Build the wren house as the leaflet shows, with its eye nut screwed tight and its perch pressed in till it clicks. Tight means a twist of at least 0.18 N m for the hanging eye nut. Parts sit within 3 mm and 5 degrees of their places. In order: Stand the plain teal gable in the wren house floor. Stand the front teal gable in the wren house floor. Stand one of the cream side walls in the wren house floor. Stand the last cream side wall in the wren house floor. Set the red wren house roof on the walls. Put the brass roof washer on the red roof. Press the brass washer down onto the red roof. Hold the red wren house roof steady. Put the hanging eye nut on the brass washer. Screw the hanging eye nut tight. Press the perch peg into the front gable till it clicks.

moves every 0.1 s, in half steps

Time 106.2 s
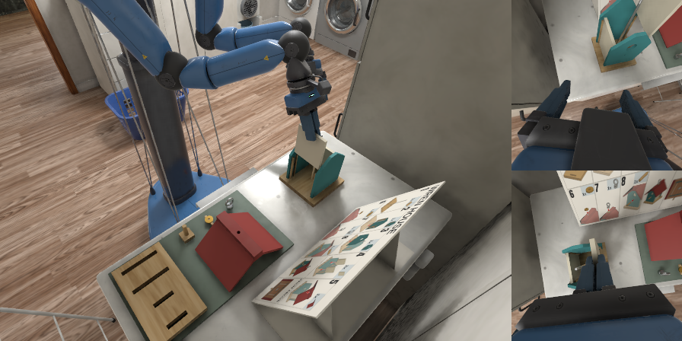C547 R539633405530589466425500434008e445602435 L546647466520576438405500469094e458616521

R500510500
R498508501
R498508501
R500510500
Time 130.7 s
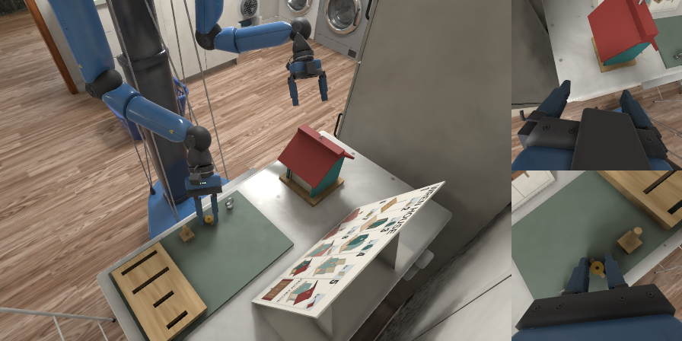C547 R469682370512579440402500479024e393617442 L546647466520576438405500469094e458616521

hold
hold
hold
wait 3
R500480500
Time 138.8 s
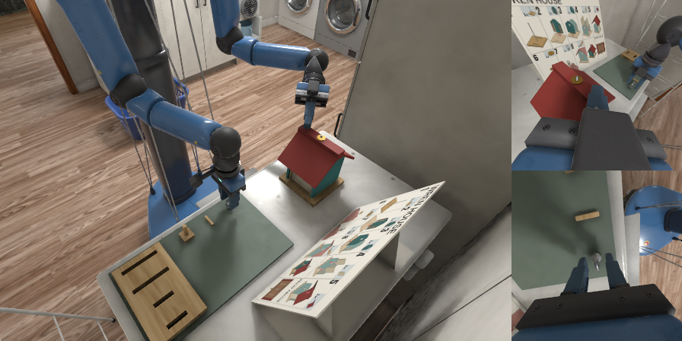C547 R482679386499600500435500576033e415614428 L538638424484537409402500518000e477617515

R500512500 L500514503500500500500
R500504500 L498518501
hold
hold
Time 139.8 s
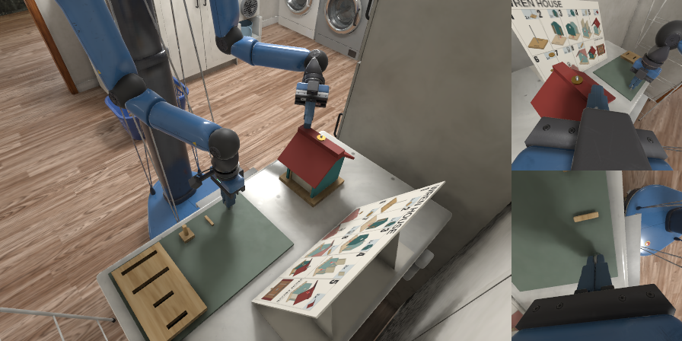C547 R482680386500600500435500576006e415614428 L538638424484535408402501518000e477617515

R505500496
R506500498
hold
hold
hold
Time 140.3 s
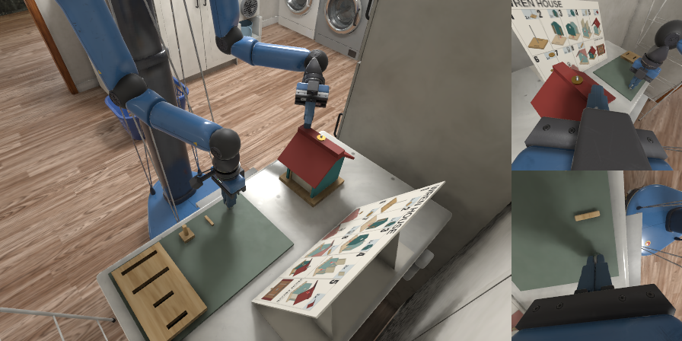C547 R482680386500600499435500576006e415614428 L538638424484535408402501518000e477617515

R502482499
R503458500
R510436500498494497500
R518422504494484492500
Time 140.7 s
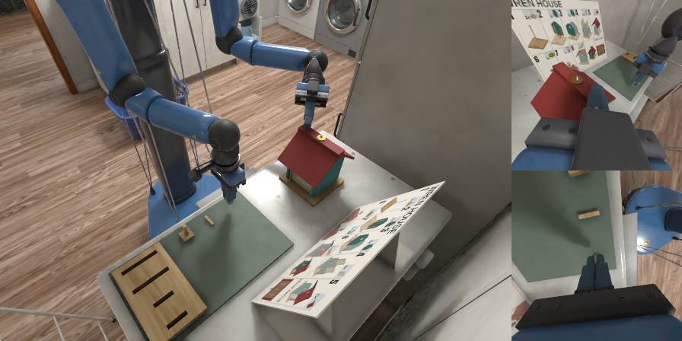C547 R483671386502600499433502574006e415614429 L538638424484535408402501518000e477617515

R533424510490466487500
R548434516489448486500
R555442519488442487500
R557446519486440488500
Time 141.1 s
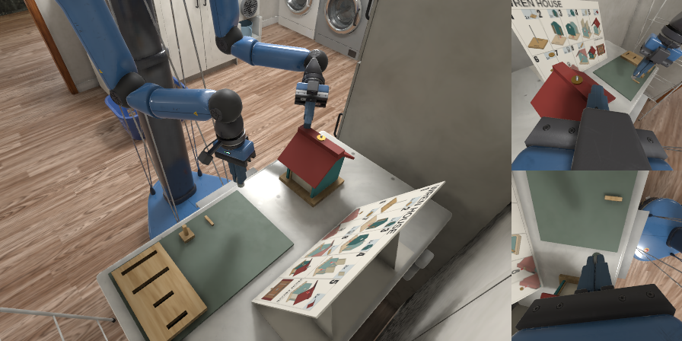C547 R492656389513599492413515546006e415614430 L538638424484535408402501518000e477617515

R557448522488438494500
R557448522489438498500
R555450523491440502500
R557452525491440504500
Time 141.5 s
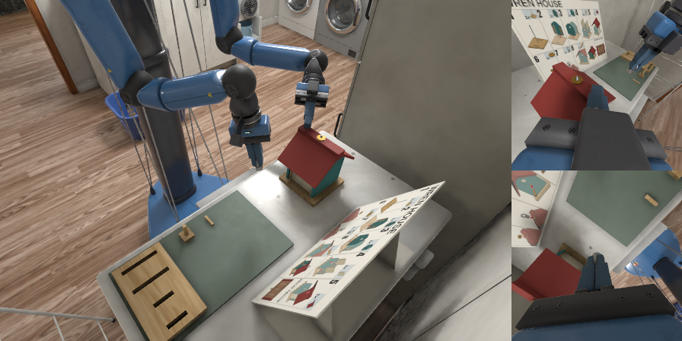C547 R504644395520598492402520499006e423612429 L538638424484535408402501518000e477617515

R559456525491438504500
R562458526491438504500
R563460527491440504500
R563462527492440506500
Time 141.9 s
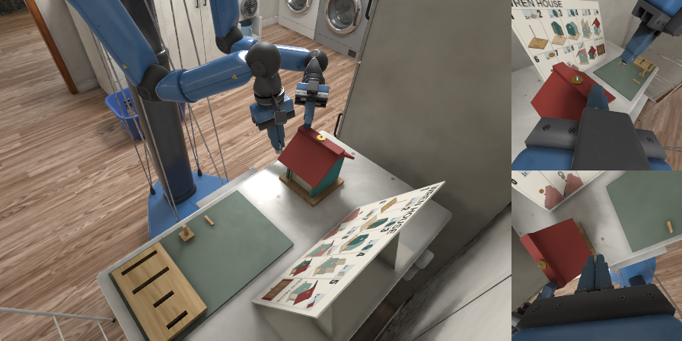C547 R517634401519598494413514453006e436607427 L538638424484535408402501518000e477617515

R563466527496440511500
R563472527496440515500
R566476528499440518500
R570478530500444520500
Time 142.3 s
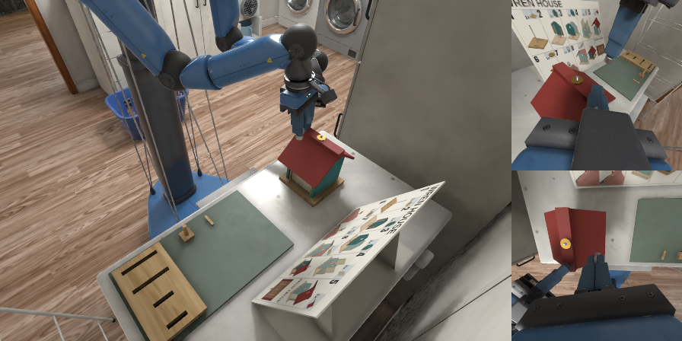C547 R531627407510600498443504418006e453596426 L538638424484535408402501518000e477617515

R575492533502460516500
R574508534501478512500
R552522526
R528528514
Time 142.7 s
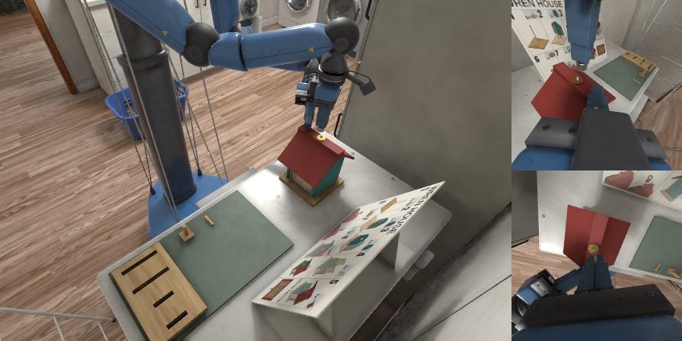C547 R545628414500600500461500408006e468580428 L538638424484535408402501518000e477617515

R511520504502500499500
hold
R502502496
hold
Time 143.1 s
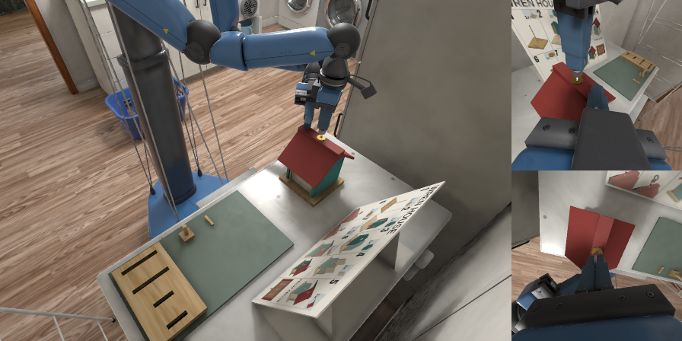C547 R546630415501600501461501408006e468580428 L538638424484535408402501518000e477617515

hold
hold
R503502498
R503504498
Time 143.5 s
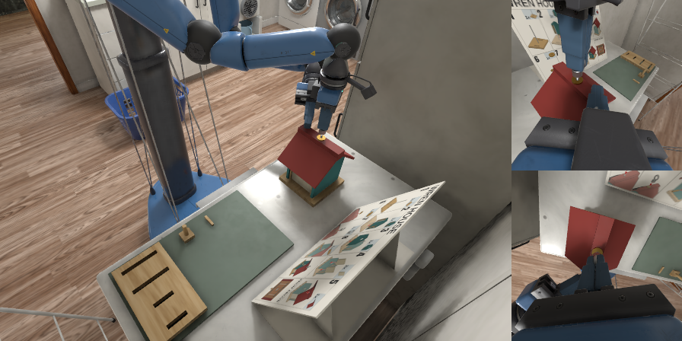C547 R547631415500600501461501408006e468580428 L538638424484535408402501518000e477617515

hold
hold
hold
R503502500498500501500
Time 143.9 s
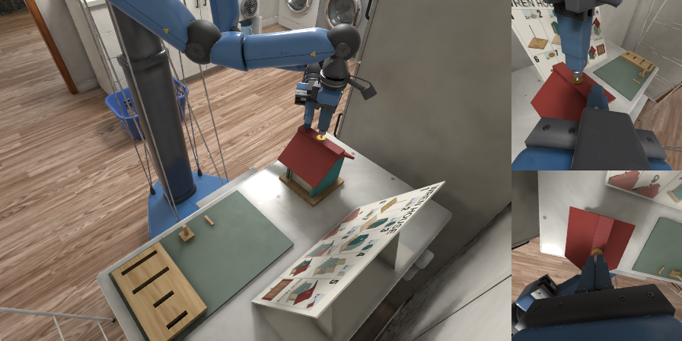C547 R547631415500600501461501408006e468580428 L538638424484535408402501518000e477617515

R502506499500500503500
R503508498500500503500
R503508498
R503508498
